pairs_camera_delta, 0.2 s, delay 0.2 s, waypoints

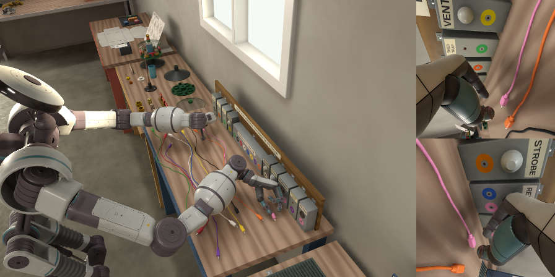R 286 308 1465, 27 94 -22, 96 -24 17, 10, tips 21 36 153, 23 79 155, 9 54 93. L -34 -95 2005, -38 12 92, -82 41 -40, 10, tips 21 -36 154, 24 -79 155, 9 -55 93. Base. Camera 1194, -7 -79 -61

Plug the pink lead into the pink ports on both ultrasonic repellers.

R: position x=-1 y=+17 z=+14 rotation rx=+0.9 ry=-0.2 rz=+0.2 grip=-1 thumb thumb_x=+0 thumb_y=+0 thumb_z=+0 index index_x=+0 index_y=+0 index_z=+0 middle middle_x=+0 middle_y=+0 middle_z=+0 | L: position x=+5 y=+28 z=+13 rotation rx=+0.0 ry=-0.2 rz=-0.2 grip=-1 thumb thumb_x=+0 thumb_y=+0 thumb_z=+0 index index_x=+0 index_y=+0 index_z=+0 middle middle_x=+0 middle_y=+0 middle_z=+0 | base forward=+0 left=+0 turn_left=+0.0
